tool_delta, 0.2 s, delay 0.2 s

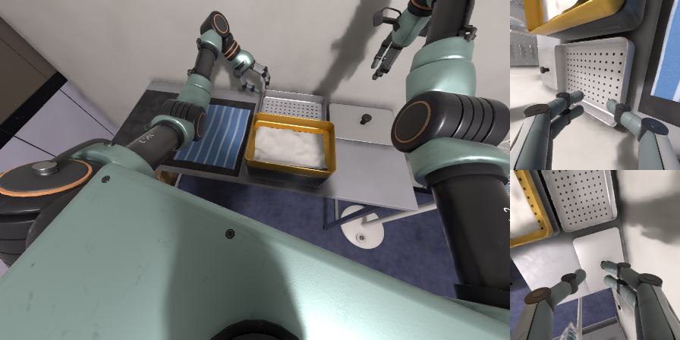R 367 315 496, 6 99 13, 37 -14 92, 24, tips 0 -21 145, 12 20 146, -12 20 147. L 24 453 600, 64 76 -11, -75 65 13, 32, tips 0 25 146, 12 -24 147, -12 -24 146. Base. Camera 1393, 0 89 45, 100 0 0

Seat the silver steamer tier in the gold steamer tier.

R500500501500500500501t500500500i500500500m500500500 L514488510491510482501t500500500i500500500m500500501
